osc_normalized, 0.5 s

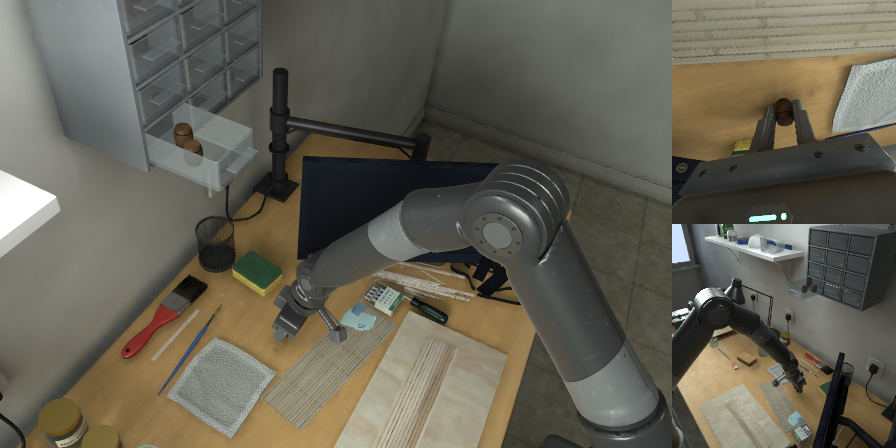R 659 -86 21, 30 1 -95, -1 100 0, 26. Camera 343 501 1000, 26 -66 -71, -89 -45 9

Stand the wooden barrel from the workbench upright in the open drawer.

[-0.023, 0.020, 0.269, 0.000, 0.000, 0.000, 0.62]
